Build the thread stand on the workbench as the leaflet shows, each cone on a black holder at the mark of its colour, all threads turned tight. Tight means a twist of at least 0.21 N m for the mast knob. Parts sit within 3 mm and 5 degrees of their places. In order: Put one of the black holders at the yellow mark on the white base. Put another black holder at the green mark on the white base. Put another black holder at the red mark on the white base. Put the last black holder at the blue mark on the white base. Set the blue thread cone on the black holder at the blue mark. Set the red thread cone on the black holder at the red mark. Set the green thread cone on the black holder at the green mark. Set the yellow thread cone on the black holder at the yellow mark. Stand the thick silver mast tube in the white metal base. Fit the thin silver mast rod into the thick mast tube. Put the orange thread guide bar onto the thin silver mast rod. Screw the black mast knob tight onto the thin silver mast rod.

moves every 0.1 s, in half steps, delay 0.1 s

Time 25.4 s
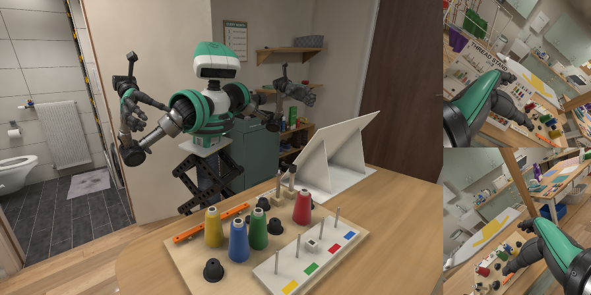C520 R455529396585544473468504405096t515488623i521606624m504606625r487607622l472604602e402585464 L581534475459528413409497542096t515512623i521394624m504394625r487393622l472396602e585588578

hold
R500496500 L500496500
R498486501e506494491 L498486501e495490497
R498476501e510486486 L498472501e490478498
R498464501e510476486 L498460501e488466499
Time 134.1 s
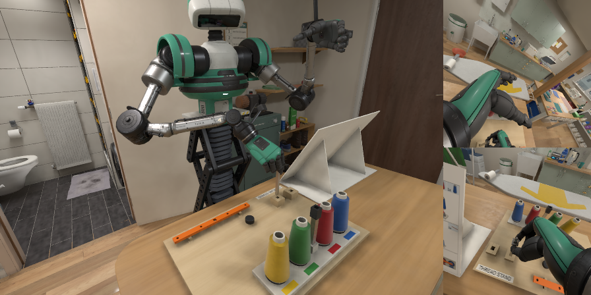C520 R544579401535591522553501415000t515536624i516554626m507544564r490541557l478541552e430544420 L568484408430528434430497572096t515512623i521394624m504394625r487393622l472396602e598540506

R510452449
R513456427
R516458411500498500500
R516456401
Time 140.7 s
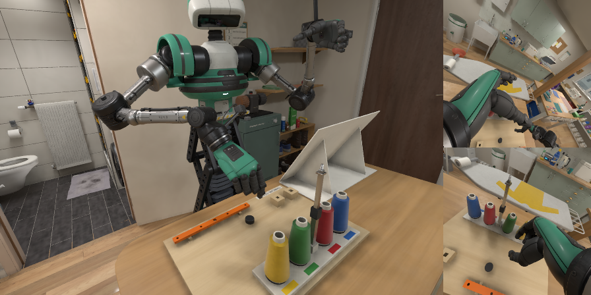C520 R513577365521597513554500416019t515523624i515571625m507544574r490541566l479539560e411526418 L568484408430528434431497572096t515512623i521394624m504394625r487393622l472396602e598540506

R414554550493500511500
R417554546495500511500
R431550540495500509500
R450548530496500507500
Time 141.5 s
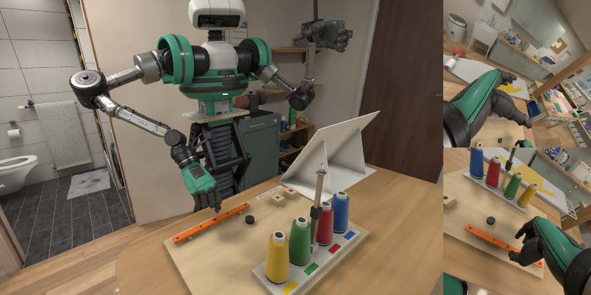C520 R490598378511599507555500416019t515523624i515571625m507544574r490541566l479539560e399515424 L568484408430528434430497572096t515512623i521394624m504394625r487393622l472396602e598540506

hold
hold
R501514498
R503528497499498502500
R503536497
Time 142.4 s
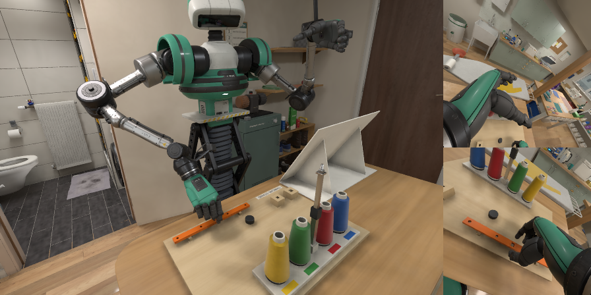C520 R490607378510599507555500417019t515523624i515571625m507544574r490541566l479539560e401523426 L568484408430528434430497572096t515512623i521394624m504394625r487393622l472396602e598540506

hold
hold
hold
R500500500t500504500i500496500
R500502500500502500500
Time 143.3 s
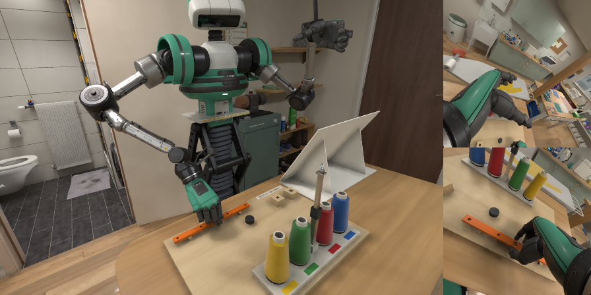C520 R491609378510599507555500417011t515529624i515565625m507544574r490541566l479539560e402525426 L568484408430528434430497572096t515512623i521394624m504394625r487393622l472396602e598540506

Rt500503500i500496500
Rt499503500i500496500
Rt499503500i500495500
R500500500500502500500t500502499i500497499
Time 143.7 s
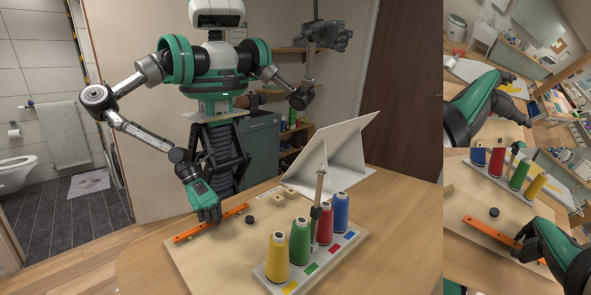C520 R491609378510599507555500417007t515531624i515561626m507544574r490541566l479539560e402524426 L568484408430528434430497572096t515512623i521394624m504394625r487393622l472396602e598540506

Rt501508498i501491497m500500498r500500498l500500498
Rt502515495i503486494m500500497r500500497l500500497
Rt502517494i503485494m500500497l501500497
Rm500500497r500500497l501501497
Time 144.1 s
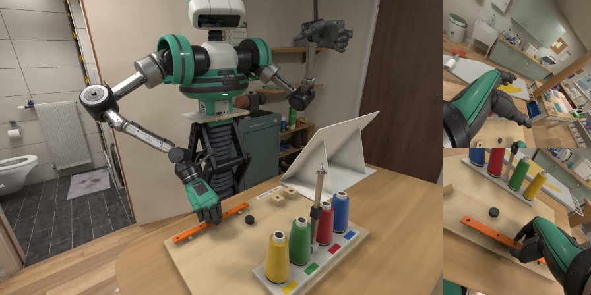C520 R490609378510599507555500416005t515532624i516560625m507544571r490540563l479539557e402525427 L568484408430528434430497572096t515512623i521394624m504394625r487393622l472396602e598540506

Rt502516495i502485495m500500497r500500497
R500496500m500500497l500500498
R500480500m500500497r499500497l500500498
R505462497
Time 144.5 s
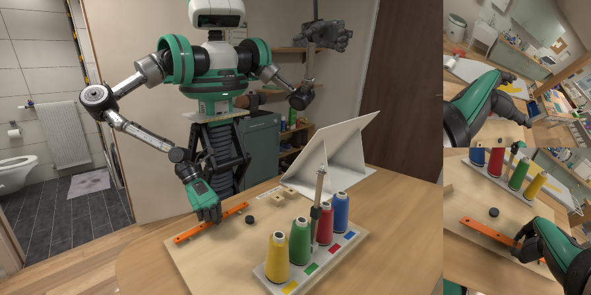C520 R490608378510599507555500416004t515533624i516560625m507544568r490540560l479540554e401524426 L568484408430528434430497572096t515512623i521394624m504394625r487393622l472396602e598540506

R512450493i502484494m500500497r500501497l500501498
R520442487
R530428479m500500497
R543418472499498502500m500501498r499501499l500501499
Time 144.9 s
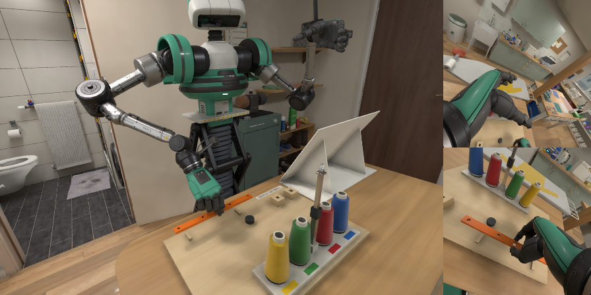C520 R495596375511599507555500416004t515533624i516560625m507544565r490541557l479541552e402520424 L568484408430528434430497572096t515512623i521394624m504394625r487393622l472396602e598540506

R548412467
R550410468
R551408466m500500499r500501499
R551408466498500499500
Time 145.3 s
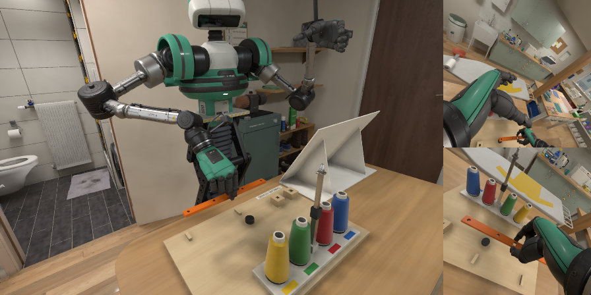C520 R505577368510599507555501416005t515533624i516560625m507545563r490542556l478541551e408523419 L568484408431528434430497572096t515512623i521394624m504394625r487393622l472396602e598540506

R551408466
R551410466
R559414466
R569424465
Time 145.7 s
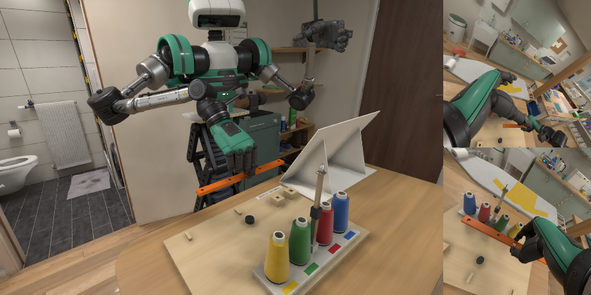C520 R514560362510599507555500416005t515533624i516560625m507545563r490542556l478541551e416525414 L568484408431528434430497572096t515512623i521394624m504394625r487393622l472396602e598540506

R584440466498500499500
R595458470
R602476474
R604490474
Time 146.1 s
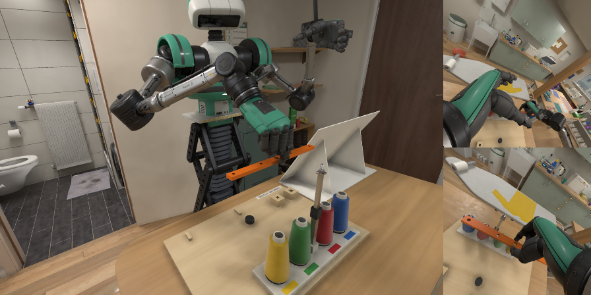C520 R532549355510599507555500417005t515533624i516560625m507545563r490542556l478541551e437528406 L568484408431528434430497572096t515512623i521394624m504394625r487393622l472396602e598540506

R595492476498500499500
R582492481
R554498485
R527508491
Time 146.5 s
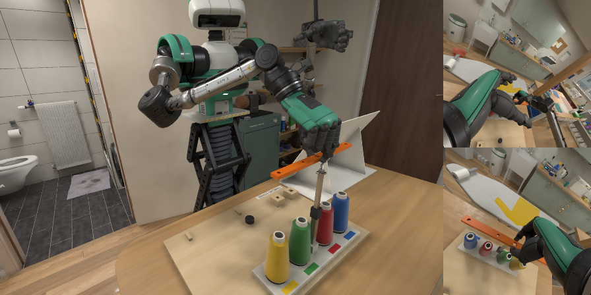C520 R552547350510599507556501417005t515533624i516560625m507545563r490542556l478541551e460525402 L569484408431528434430497572096t515512623i521394624m504394625r487393622l472396602e598540506

R508510494
hold
R498500499498500499500
hold
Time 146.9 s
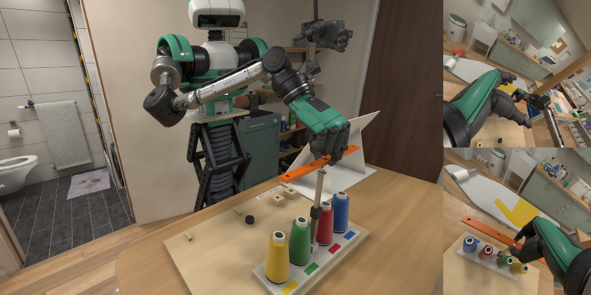C520 R553548349510599507555500417005t515533624i516560625m507545563r490542556l478541551e462526403 L568484408430528434430497572096t515512623i521394624m504394625r487393622l472396602e598540506

hold
R496500501497502495500e486500498
R491500502496504493500
R491504502498502493500
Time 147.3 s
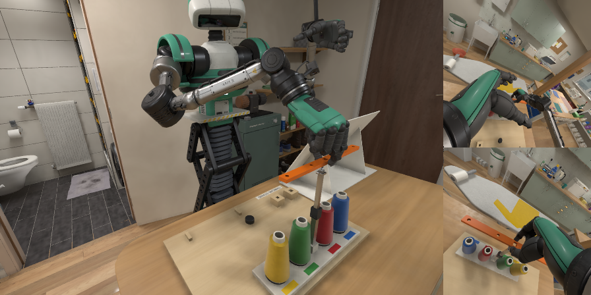C520 R552548349513599504554497416005t515533624i516560625m507545563r490542556l478541551e459526403 L569484408430528434430497572096t515512623i521394624m504394625r487393622l472396602e598540506

R496506501
R500506500
R500506500
R500508500
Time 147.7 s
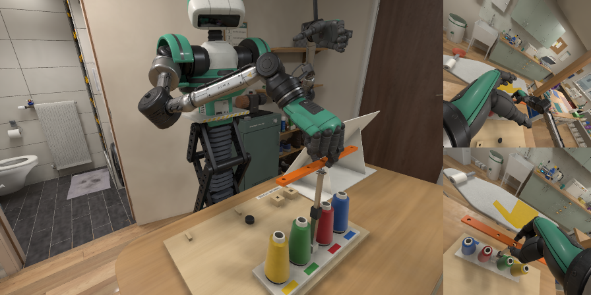C520 R552550349514599504554496416005t515533624i516560625m507545563r490542556l478541551e458527403 L568484408430528434430497572096t515512623i521394624m504394625r487393622l472396602e598540506

R500508500
R499508502
R499508502
R500510500
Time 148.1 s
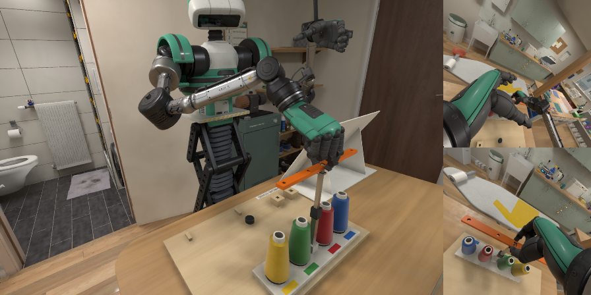C520 R552552349514599504554496416005t515533624i516560625m507545563r490542556l478541551e457528403 L568484408430528434430497572096t515512623i521394624m504394625r487393622l472396602e598540506

R500510500
R499510502
R499508502
hold
